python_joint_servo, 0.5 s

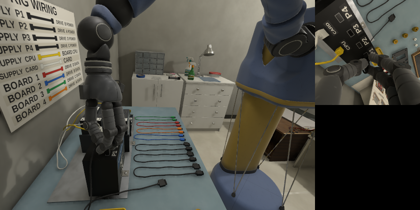R joints 144 45 119 82 36 35 78, 486 -1003 980, 26 6 -96, 53 83 19, 0, tips 0 -10 176, 15 12 178, -15 4 177. Torso joints 685. Base. Camera 787 -902 1231, -91 9 -41, 7 100 7
arm.servo_j([2.509, 0.785, 2.083, 1.434, 0.629, 0.612, 1.361])
arm.gripper.move(0.000)
arm.move_thumb(0.000, -0.010, 0.176)
arm.move_index(0.015, 0.012, 0.178)
arm.move_middle(-0.015, 0.004, 0.177)
torso.move(0.685)
base.move(0.000, 0.000, 0.000)

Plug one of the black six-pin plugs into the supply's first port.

arm.servo_j([2.497, 0.796, 2.093, 1.428, 0.627, 0.606, 1.359])
arm.move_thumb(0.000, -0.006, 0.174)
arm.move_index(0.015, 0.006, 0.176)
arm.move_middle(-0.015, 0.002, 0.176)
